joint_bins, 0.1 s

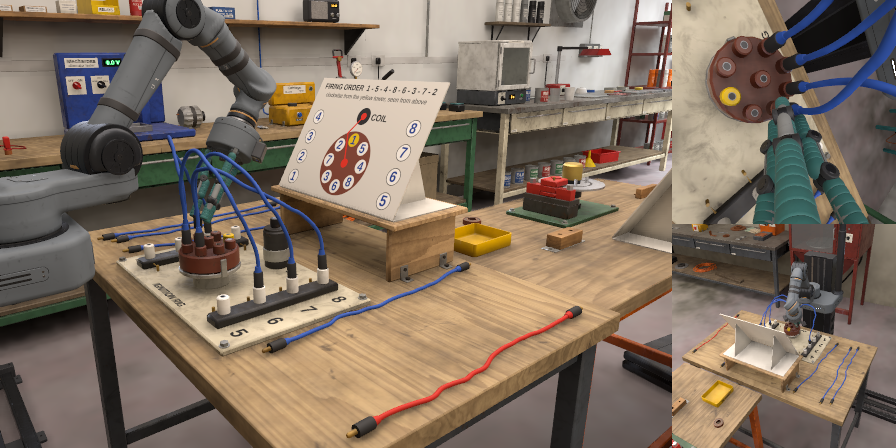R joints -12 -1 29 106 -33 97 55, 400 57 143, -56 -18 -81, -76 -28 59, 19. Torso joints 732. Base. Camera -46 -970 446, 58 76 -29, 79 -61 -1

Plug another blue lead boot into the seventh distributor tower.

128 128 128 128 128 128 128 1 128 128 128 128
